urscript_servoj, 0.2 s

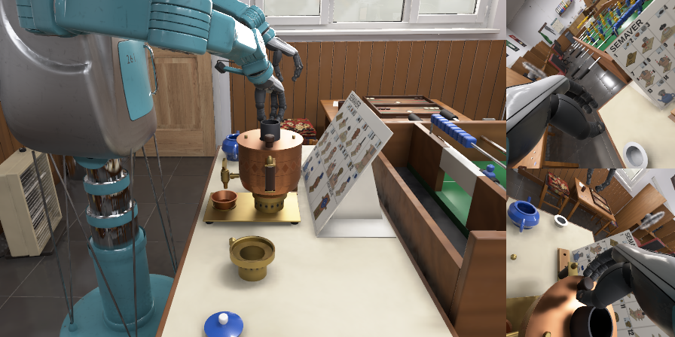R joints 92 29 -102 104 63 -45 33, 472 -18 235, -1 -1 -100, 61 80 -2, 28, tips 16 25 124, 24 68 125, 7 68 125. L joints 112 67 -120 110 53 -46 61, 534 336 284, 8 0 -100, -100 1 -8, 28, tips 16 -25 124, 24 -68 125, 6 -68 126. Torso joints 344. Base. Camera 471 -1015 529, -4 92 -40, 100 4 -1
servoj([1.5991, 0.5119, -1.7874, 1.8222, 1.1043, -0.7852, 0.5847]) # right
rq_move(180) # right
set_thumb([0.016, 0.025, 0.124]) # right
set_index([0.024, 0.068, 0.125]) # right
set_middle([0.007, 0.068, 0.125]) # right
servoj([1.9531, 1.1667, -2.1025, 1.9216, 0.9334, -0.7993, 1.0580]) # left
rq_move(181) # left
set_thumb([0.016, -0.025, 0.124]) # left
set_index([0.024, -0.068, 0.125]) # left
set_middle([0.006, -0.068, 0.126]) # left
set_torso([0.344])
set_base([0.000, 0.000, 0.0000])

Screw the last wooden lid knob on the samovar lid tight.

servoj([1.6053, 0.5070, -1.7869, 1.6914, 1.5235, -0.6916, -0.0637]) # right
rq_move(179) # right
set_thumb([0.015, 0.025, 0.124]) # right
rq_move(182) # left
set_thumb([0.016, -0.026, 0.125]) # left
set_index([0.024, -0.068, 0.126]) # left
set_base([0.000, 0.000, 0.0001])
